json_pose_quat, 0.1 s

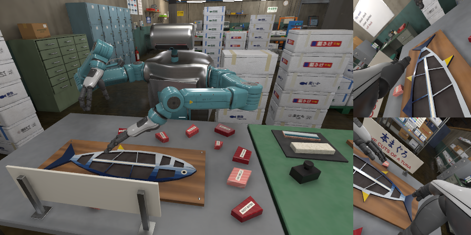R 520 -198 193, 0 0 -100, 100 0 0, 96, tips 15 -12 123, 21 106 124, 4 106 125. L 627 58 91, 5 -7 -100, -60 80 -8, 29, tips 55 -104 75, 27 -143 97, 4 -153 102. Base. Camera 1042 372 492, -81 -33 -48, -37 93 -2
{"right": {"position": [0.520, -0.198, 0.193], "rotation": [0.000, -0.707, -0.707, -0.001], "gripper": 0.096, "thumb": [0.015, -0.012, 0.123], "index": [0.021, 0.106, 0.124], "middle": [0.004, 0.106, 0.125]}, "left": {"position": [0.627, 0.058, 0.091], "rotation": [0.013, -0.316, 0.948, -0.039], "gripper": 0.029, "thumb": [0.055, -0.104, 0.075], "index": [0.027, -0.143, 0.097], "middle": [0.004, -0.153, 0.102]}, "base": [0.000, 0.000, 0.000]}

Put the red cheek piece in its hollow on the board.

{"left": {"rotation": [0.012, -0.316, 0.948, -0.039], "gripper": 0.030, "thumb": [0.061, -0.100, 0.077], "index": [0.026, -0.141, 0.100], "middle": [0.004, -0.152, 0.103]}}
